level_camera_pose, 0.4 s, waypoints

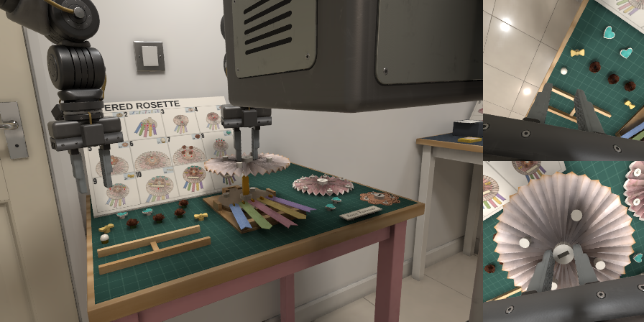R 6 150 721, -2 99 11, 98 0 21, 29. L -283 156 547, 0 100 0, 75 0 66, 34. Base. Camera 279, -1 22 97, 100 5 0
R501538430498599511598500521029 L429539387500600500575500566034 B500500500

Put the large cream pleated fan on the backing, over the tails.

R500539429498599511598500521020
